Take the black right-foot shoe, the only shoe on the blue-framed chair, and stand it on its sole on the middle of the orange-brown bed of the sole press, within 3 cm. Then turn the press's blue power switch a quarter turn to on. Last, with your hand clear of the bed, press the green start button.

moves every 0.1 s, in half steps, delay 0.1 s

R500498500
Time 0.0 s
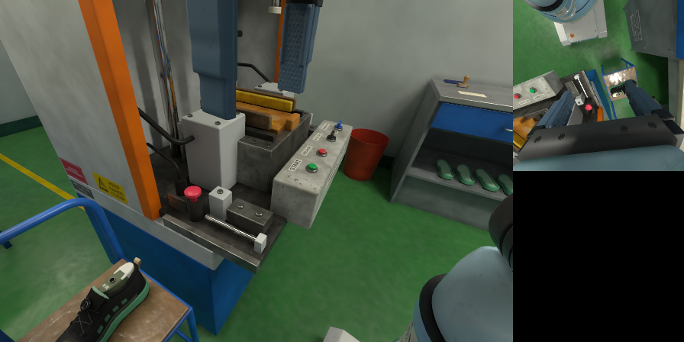C534 R498519305500600500438500422094e599423277

R501500504501498502500
R501502514503494503500
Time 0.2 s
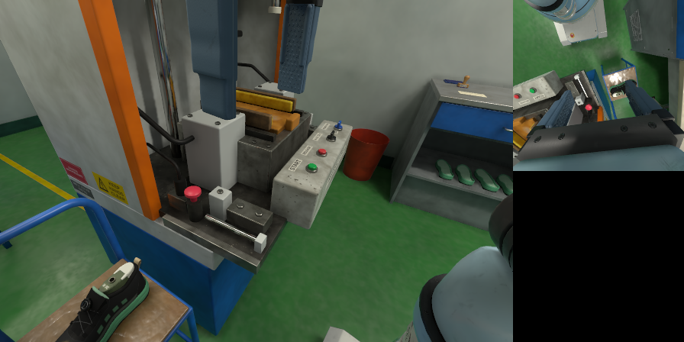C534 R498520305500600500438500421094e599423277

R501506530504486505500
R498512548506478508500
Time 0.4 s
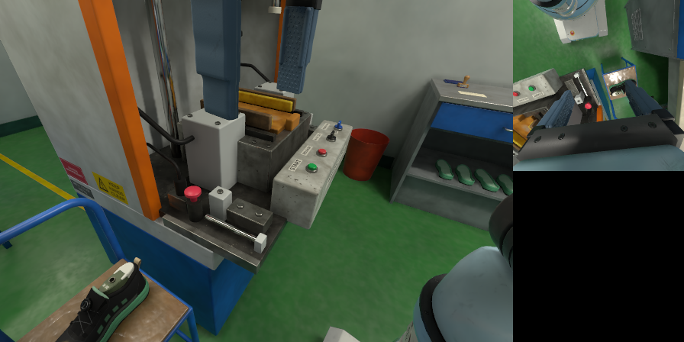C534 R498520308498600501442500419094e599423277

R494518559506472511500
R489522566506468513500
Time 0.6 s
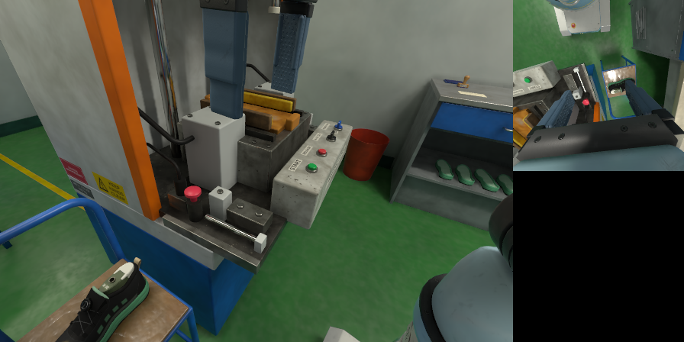C534 R498522314494600503450500413094e598423278

R480526565507466515500
R474528560507464515500
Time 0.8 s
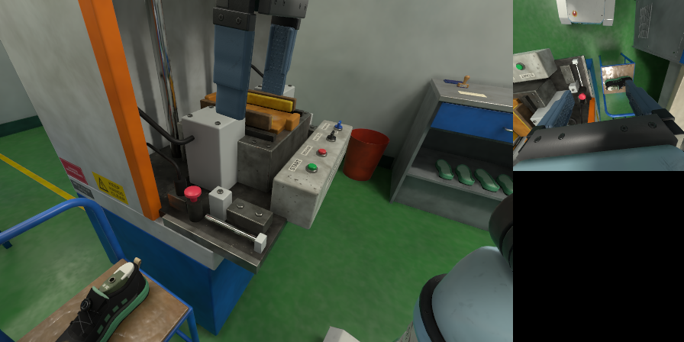C534 R496525321489599504461499408094e596423279

R465532552506464513500
R455538544504464512500
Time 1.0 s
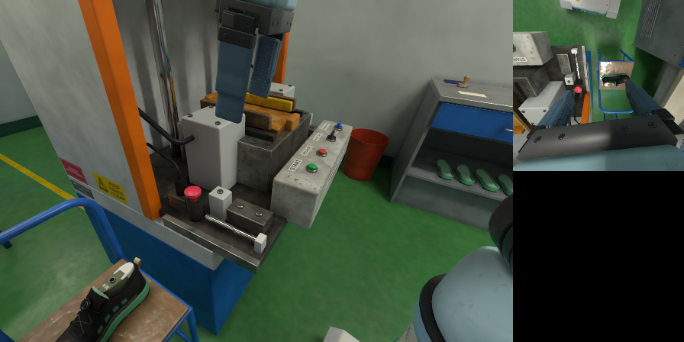C534 R492529327483598504474500403094e592422282

R445542534503464513500
R436546526502464512500
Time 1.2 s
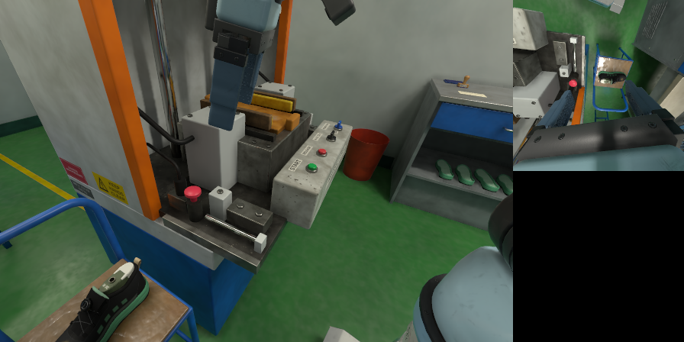C534 R486534331478598502487500401094e585422285

R426554516502464512500
R415560507502462512500
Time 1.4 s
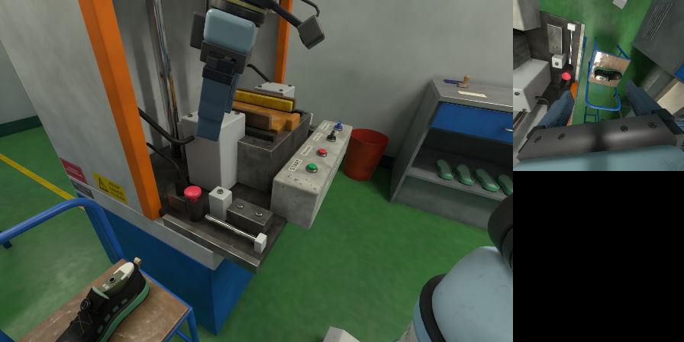C534 R479539333475597500501500400094e575422288

R412566499500464510500
R411570495498466510500
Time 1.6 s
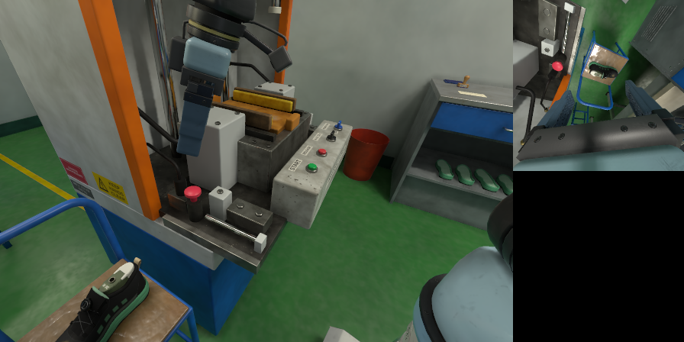C534 R469546333472596496514500401094e563423292

R414574492498468510500
R418576491498470510500
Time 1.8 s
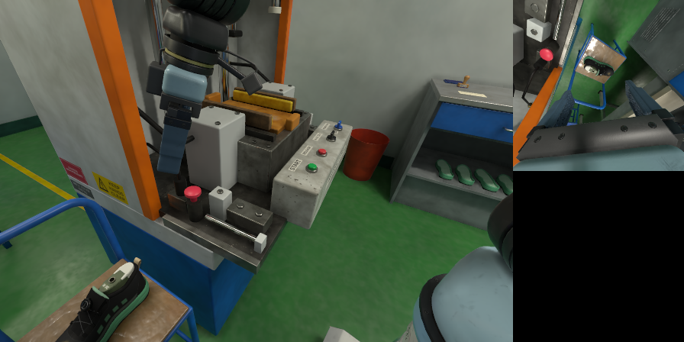C534 R460555333469595492526500403094e551426296

R421580492498472510500
R424584492496472511500
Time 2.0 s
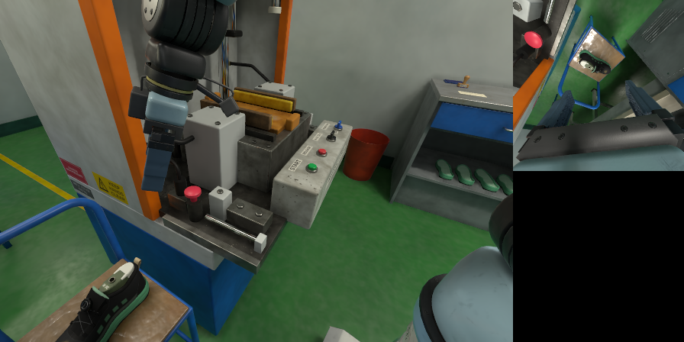C534 R452563332468594488536500407094e540430301

R428586494494472512500
R432588498493472511500
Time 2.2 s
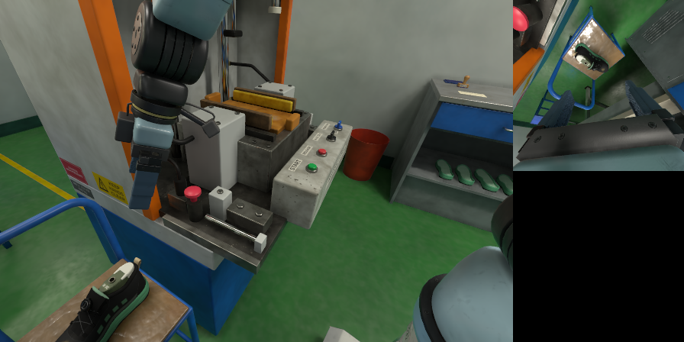C534 R444573332465592483545500411094e530435309

R436590497493472511500
R439592498493472511500e423574590
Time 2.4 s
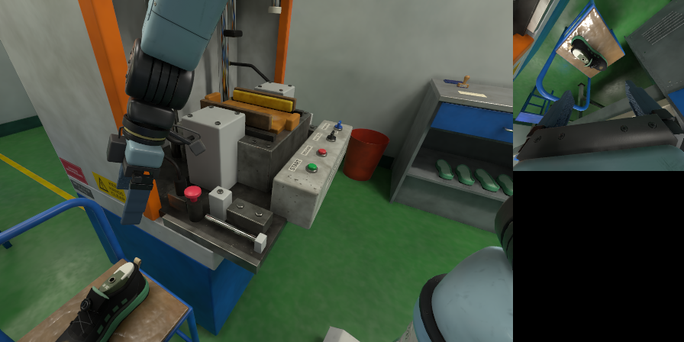C534 R437583332465591477554500416094e521442318

R442594498492472512500e428582592
R445596498490474510500
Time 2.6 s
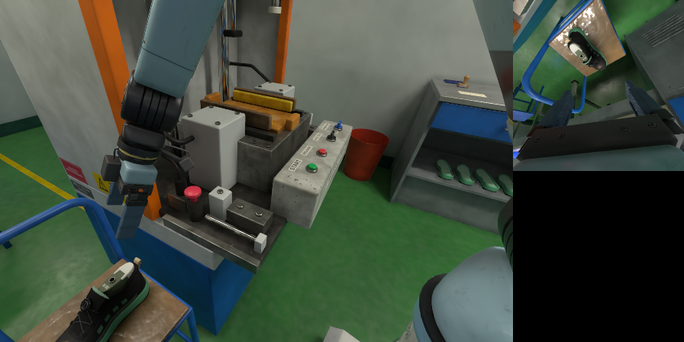C534 R431593332464589471563500422094e513450327

R448596499490474510500
R449596497492474509500
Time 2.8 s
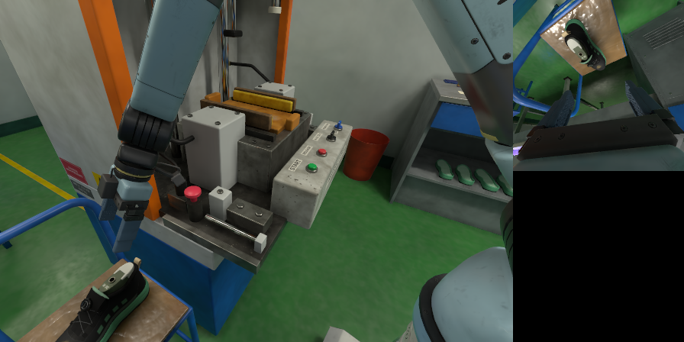C534 R425604332464586465570500428094e507461337

R452598500492474509500
R455598498491474508500e445612562
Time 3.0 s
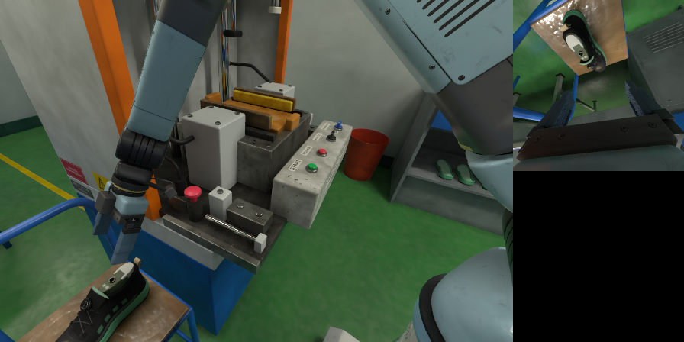C534 R420614332465584459576500435094e501472344

R460590499491476508500e449606549
R466580496492480506500e456596535
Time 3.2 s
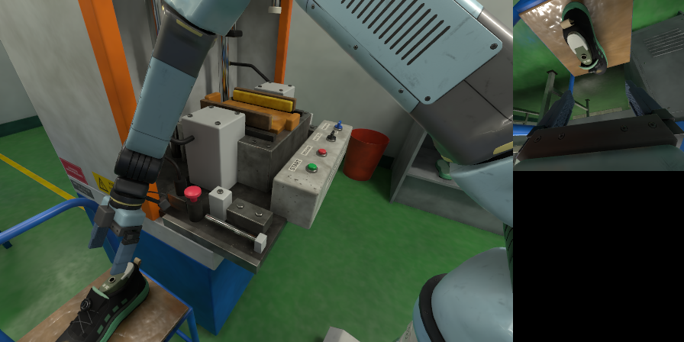C534 R416625332468582453582499443094e495483349

R474564500494484505500
R480550498495486504500
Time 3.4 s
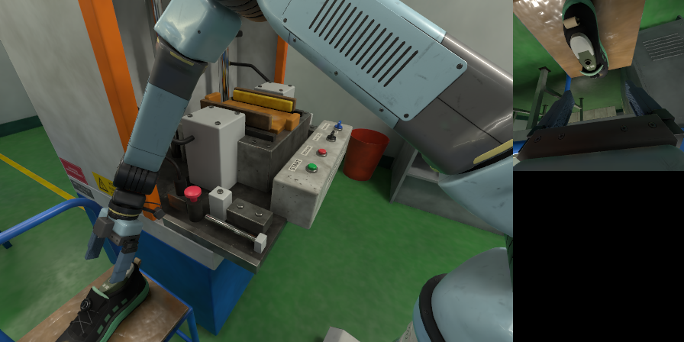C534 R413632332469580448586499448094e491492352

R486532498497490503500
R490520498
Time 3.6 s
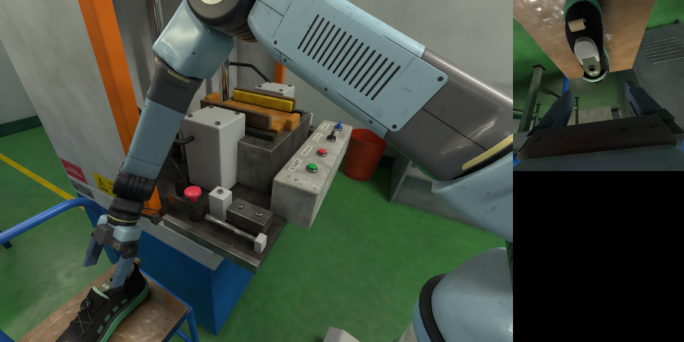C534 R411636332471579446588500452094e489497354

R496508498498498501500
R499502498
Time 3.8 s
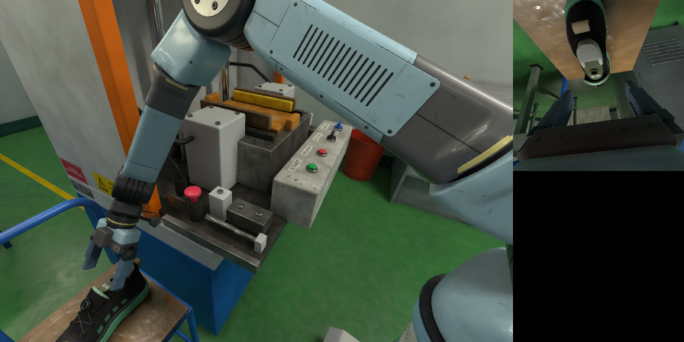C534 R410638331471579446588500453094e489499354

hold
hold
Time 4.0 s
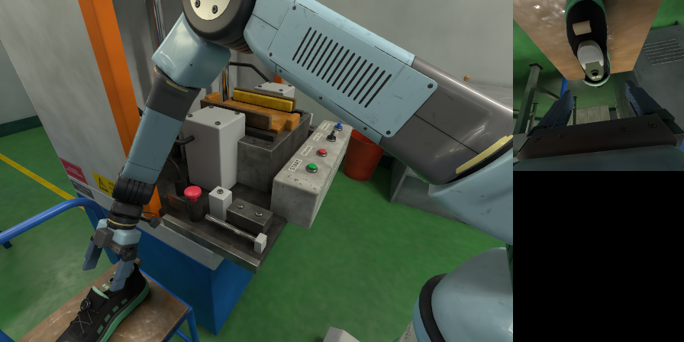C534 R410638331471579445588500453094e489499354

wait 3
R502492499
hold
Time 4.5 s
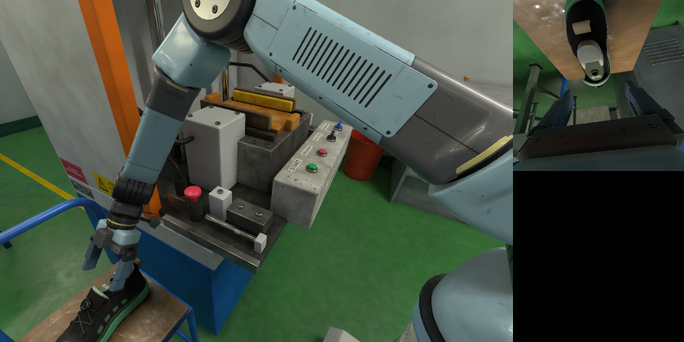C534 R410638331471579445588500453094e489499354

hold
hold
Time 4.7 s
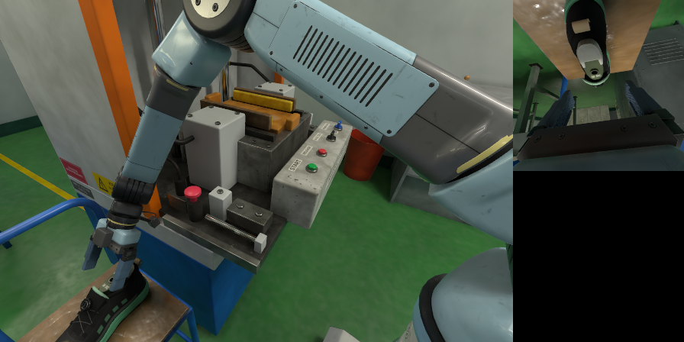C534 R410638331471579445588500453094e489499354

hold
R499504498
R497516497
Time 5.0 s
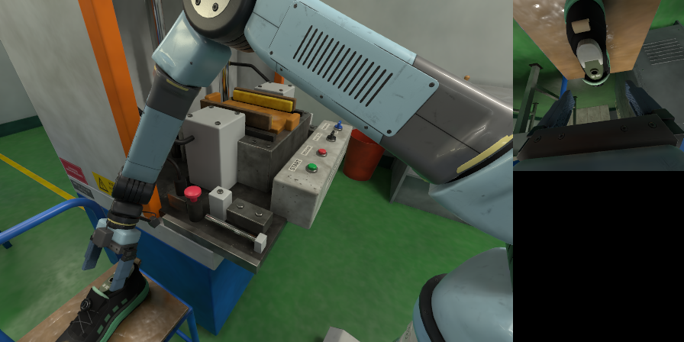C534 R410638331471579445588500453094e489499354

R494534492500502500500
R491550489500502500496
